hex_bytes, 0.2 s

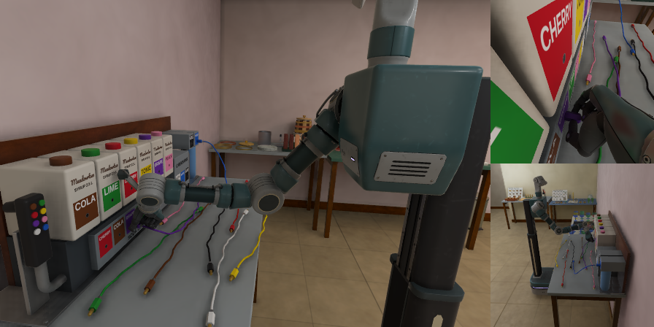R -341 415 782, -55 84 -1, 21 14 97, 2, tips 14 36 105, 18 60 107, 6 45 62, -10 43 56, -22 42 51. Base. Camera 1290, 1 23 97, 100 -3 0

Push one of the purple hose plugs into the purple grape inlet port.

79F8367D37F880D7F7FFF7F37AC83C7FB8338248007FE81F8027F78187FC7F380D804800804
